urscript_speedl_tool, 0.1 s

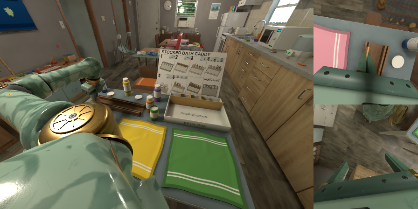R 398 194 -199, 0 100 0, -47 0 88, 110. L -369 379 546, -29 95 11, 33 -1 94, 3. Base. Head 62 38. Camera 432, 0 61 79, 100 0 0

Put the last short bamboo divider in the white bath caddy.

speedl(in_tool([0.000, 0.000, 0.000, 0.00, 0.00, 0.00]), a=5) # right
rq_move(0) # right
speedl(in_tool([0.013, 0.001, -0.042, 0.00, 0.00, 0.00]), a=5) # left
rq_move(255) # left
set_base([0.000, 0.000, 0.00])
set_head([0.00, 0.00])
